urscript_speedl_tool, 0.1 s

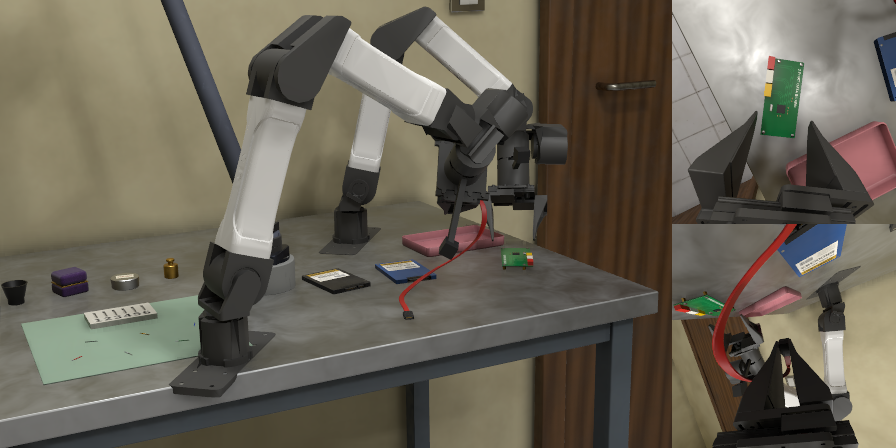R 170 347 1488, -6 43 90, -99 -13 -1, 13. L 289 419 1599, -7 88 -47, -98 3 20, 66. Camera 457, -1 24 97, 100 4 0

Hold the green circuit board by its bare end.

speedl(in_tool([0.000, 0.000, 0.000, 0.00, 0.00, 0.00]), a=5) # right
rq_move(245) # right
speedl(in_tool([-0.035, -0.024, 0.051, -0.01, 0.00, -0.17]), a=5) # left
rq_move(32) # left
